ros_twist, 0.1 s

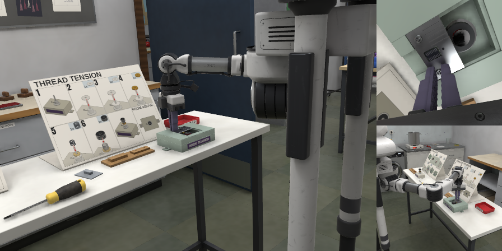R 717 -167 908, 1 -1 -100, -92 40 -1, 7. Camera -114 725 1259, 63 -73 -28, -77 -63 -7

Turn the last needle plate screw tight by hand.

twist: {linear: {x: 0.000, y: 0.000, z: 0.000}, angular: {x: -0.03, y: -0.01, z: -0.63}}
gripper: {position: 0.017}
